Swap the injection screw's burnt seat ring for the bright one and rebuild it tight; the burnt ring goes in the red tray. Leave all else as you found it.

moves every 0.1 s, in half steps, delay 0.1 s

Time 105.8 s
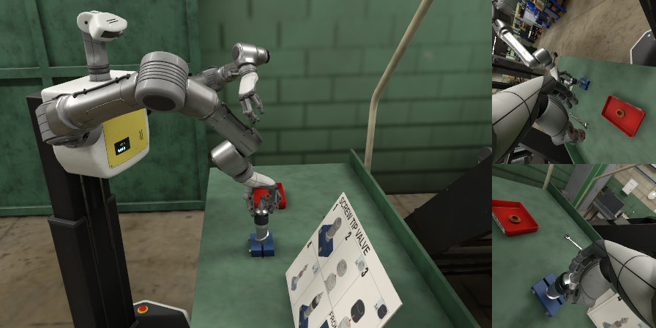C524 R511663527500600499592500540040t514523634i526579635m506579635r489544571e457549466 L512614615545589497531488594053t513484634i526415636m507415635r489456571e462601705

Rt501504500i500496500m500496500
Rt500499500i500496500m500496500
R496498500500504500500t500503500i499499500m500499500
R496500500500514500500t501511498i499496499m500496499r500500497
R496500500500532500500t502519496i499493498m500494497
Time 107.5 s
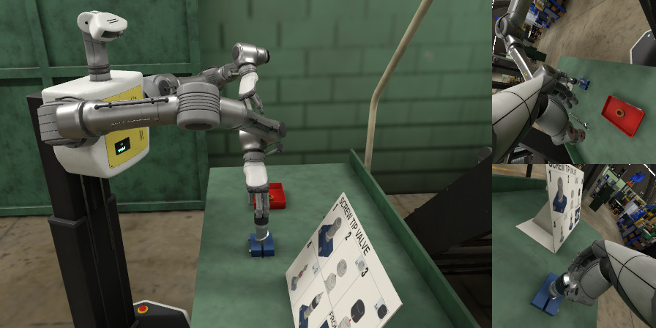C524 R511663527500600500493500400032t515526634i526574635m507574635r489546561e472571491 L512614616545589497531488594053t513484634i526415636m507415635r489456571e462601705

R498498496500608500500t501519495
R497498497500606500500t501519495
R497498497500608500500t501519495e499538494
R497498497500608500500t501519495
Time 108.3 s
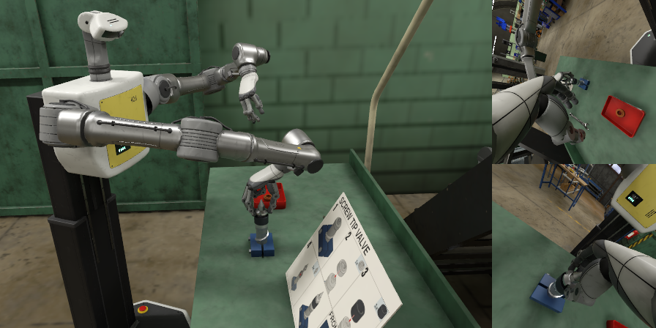C524 R511663527500600499401500510032t515526634i526574635m507574635r489546560e471590483 L512614615545589497531488594053t513484634i526415636m507415635r489456571e462601705

R497498497502608499500t501519495
R497498497502608499500t501519495
R497498497502608499500t501519495
R497498497504608498500t501519495
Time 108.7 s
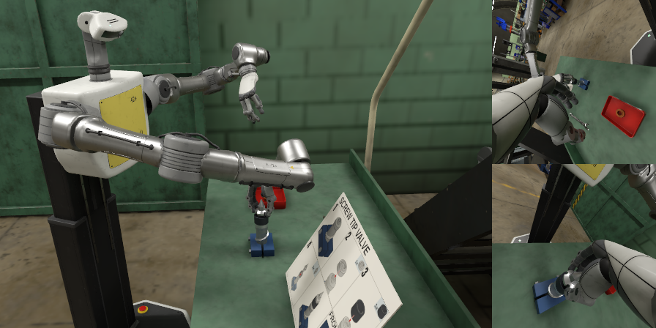C524 R511663527500600498438501579032t515526634i526574635m507574635r489546560e463593463 L512614615545589497531488594053t513484634i526415636m507415635r489456571e462601705

R497498497504608498500t501519495
R495498498504600498500t501519495
R495498498504562498500t501519495
R496496500504524498500t501519495
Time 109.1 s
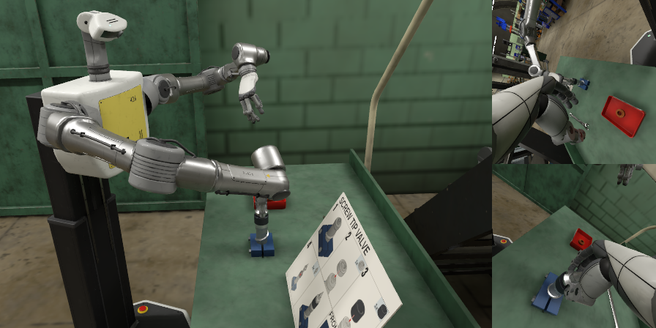C524 R511663527499600499511501599032t515526634i526574635m507574635r489546560e452588447 L512614615545589497531488594053t513484634i526415636m507415635r489456571e462602705

Rt501518495
Rt501519495
Rt501514497i499494499m500494498
R496498500t500505499i500498499m500498499
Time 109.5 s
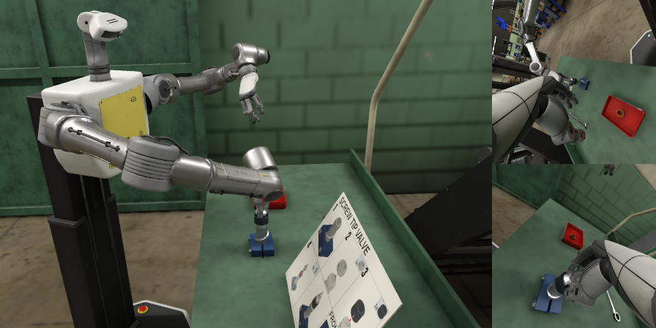C524 R511663527500600500522500598032t515526634i526574635m507574635r489546560e450586445 L512614615545589497531488594053t513484634i526415636m507415635r489456571e462601705

R496498500499498498500t500499500i500501500m500501500
R496498500499486498500
R497498499500468500500i500501500m500501500
R498500496498438501500t500500499i500501500m500501500
R497500499498410501500t500498500i500502500m500502500
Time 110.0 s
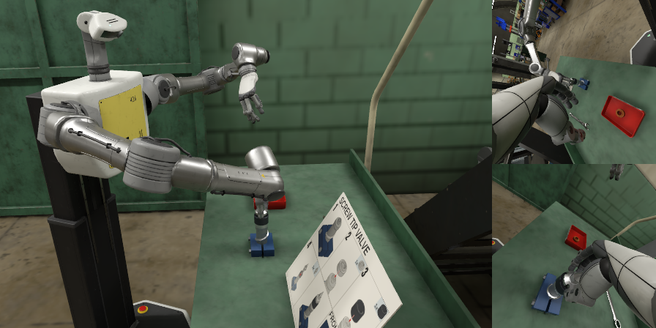C524 R511663527500600500504500600036t514524634i526576635m506577635r489546560e453591449 L511614616545589497531488594053t513484634i526415636m507415635r489456571e462601705

R498498501500396500500i500502500
R498498501500392500500t500499500
R498498501498392501500m500501500r500499503
R496498500498392501500i499501500r500498506
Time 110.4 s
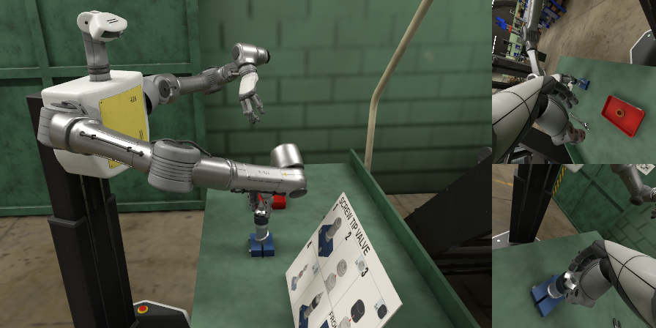C524 R511663527501600501433500575040t514522634i526578635m506578635r489546560e464594467 L512614616545589497531487594053t513484634i526415636m507415635r489456571e462601705

R496498500497394499500r500497507
R497496499497394499500r500498507
R497496499496394500500t500500501
R497496499495392498500
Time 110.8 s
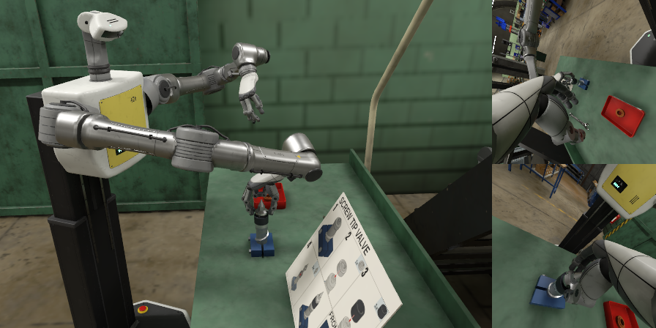C524 R511663527500600502401500515040t514523633i526579635m506579635r489543568e470592481 L512614616545589497531488594053t513484634i526415636m507415635r489456571e462601705

R497498499497392497500r500500501
R497498499497392499500r500500501
R497498497497392499500
R498496496497392499500r500500501e500440520
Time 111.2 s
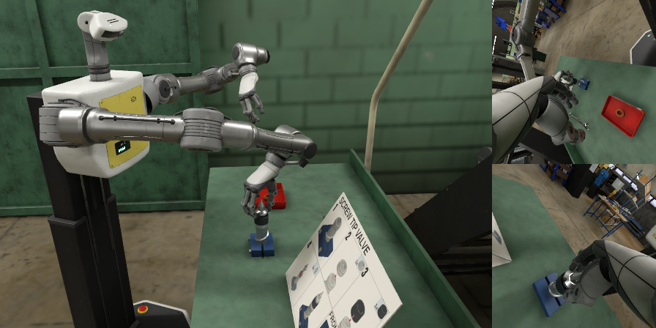C524 R511663527500600501421501439040t514522634i525579635m506579635r489543570e473584491 L512614616545589497531488594053t513484634i526415636m507415635r489456571e462601705

R498496496497392499500
R497496499497394499500
R497496499499396498500
R497496497499394498500
